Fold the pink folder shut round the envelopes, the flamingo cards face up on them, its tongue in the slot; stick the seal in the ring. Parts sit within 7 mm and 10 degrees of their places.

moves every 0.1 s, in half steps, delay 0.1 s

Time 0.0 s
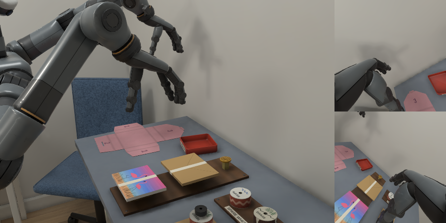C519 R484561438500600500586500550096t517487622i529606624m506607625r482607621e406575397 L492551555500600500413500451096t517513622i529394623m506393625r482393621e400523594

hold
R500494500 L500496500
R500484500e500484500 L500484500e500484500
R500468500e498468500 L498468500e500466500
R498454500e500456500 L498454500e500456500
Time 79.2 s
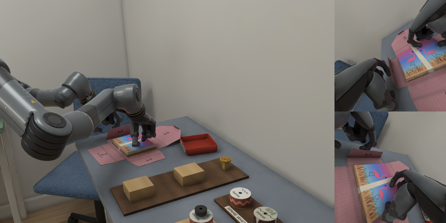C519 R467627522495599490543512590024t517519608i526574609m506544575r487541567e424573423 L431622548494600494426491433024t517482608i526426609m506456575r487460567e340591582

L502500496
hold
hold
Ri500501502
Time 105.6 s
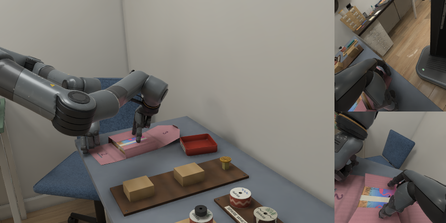C519 R463622534474596491484505599044t517506626i527587628m506545563r486542556e437567440 L418630530497598519489481598025t517482608i527423611m506456575r487460567e350567599

L518454513496488498500i500502500
L527452519492488496500i500503499
L535456523492486496500
L539462527492484498500i500504499
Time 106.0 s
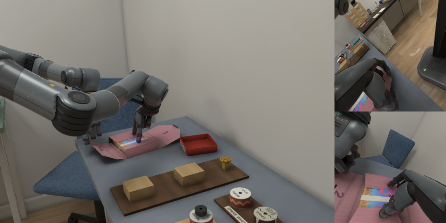C519 R463622534474596491484505599044t517506626i527587628m506545563r486542556e437566439 L421619532497599517481483597025t517482608i527424610m506456575r487460567e350563601

L543468531492482498500i500503499
L543478531494482498500
L541484529496484498500
L537492525496486498500i500502499
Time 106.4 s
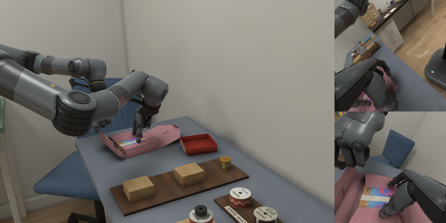C519 R463622534474596491484505599044t517506626i527587628m506545563r486542556e437566439 L430613537497599511469488595024t517482608i526426609m506456575r487460567e351562602

L535498523496486498500
L531506521498484498500
L529510519498482498500
L516516511500480500500i500500501
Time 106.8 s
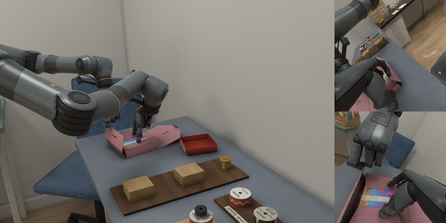C519 R463622534474596491484505599044t517506626i527587628m506545563r486542556e437566439 L436613542497600508459491591023t517482608i526428608m506456575r487460567e352562601

L504518506500482500500i500499501
L498514500500488500500
Li500498501
hold
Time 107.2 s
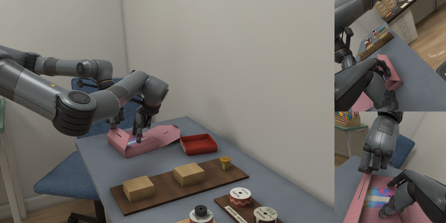C519 R463622534474596491484505599044t517506626i527586628m506545563r486542556e437566439 L437616543496600507449491586023t517482608i526427609m506456575r487460567e350564601

Li500498500
hold
hold
hold
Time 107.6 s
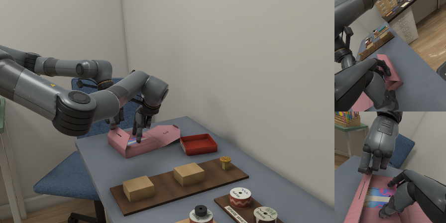C519 R463622534474596491484505599044t517506626i527586628m506545563r486542556e437566439 L437616543496600508449491586024t517482608i526426609m506456575r487460567e350564601

L498504504504486492500t500505502i501494502
L492504506506472486500t500511509i501486510
L486502506502466488500t499513514i501482516e461512519
L484500505498464494500t500511512i501483513
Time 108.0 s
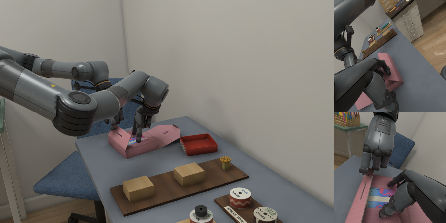C519 R463622534474596491484505599044t517506626i527587628m506545563r486542556e437566439 L436616544501600510438493578036t517489614i527416616m506456575r487460567e344565604

L484502503498464496500i500493506
L484504501498464496500i500500502
L486506500498464498500i500503501
L488510502498466498500t500501500i500504500
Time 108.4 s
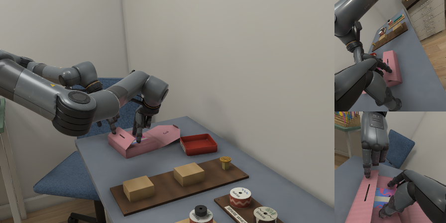C519 R463622534474596491484505599044t517506626i527587628m506545563r486542556e437566439 L432616544502600508419497559050t517497623i528404626m506456575r487460567e337570605

L492514500498470496500i500505500
L494518500496474494500
L498518500498480494500i500504499
L500518502500484496500
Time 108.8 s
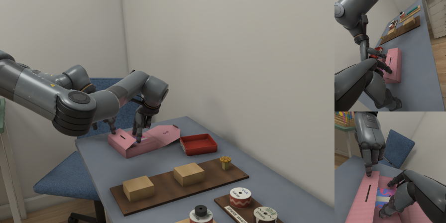C519 R463622534474596491484505599044t517506626i527587628m506545563r486542556e437566439 L431617544504600505410502543050t517498623i528407626m506456575r487460567e333575603

L502518502500488496500
L502516504498490498500i500502500
L502512504500494500500
hold
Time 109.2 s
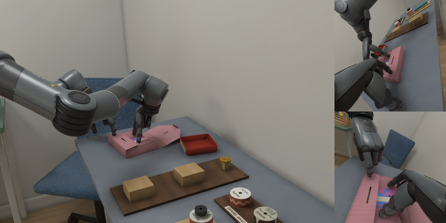C519 R463622534474596491484505599044t517506626i527587628m506545563r486542556e437566439 L431620543508600504406506534049t517498623i528410625m506456575r487460567e330579601

hold
R500504498
R500496498
R502484500
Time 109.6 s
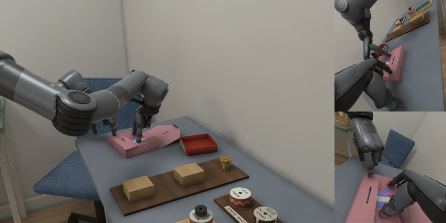C519 R463622534474596490484506599043t517506626i527585628m506545563r486542556e437566439 L431620544508600504406506533048t517498623i527410625m506456575r487460567e330580601

R506470504 Li500500501
R512458508t500487497i502516496m500499511r500498510 Li500499500
R516454509
R512468508m500499508
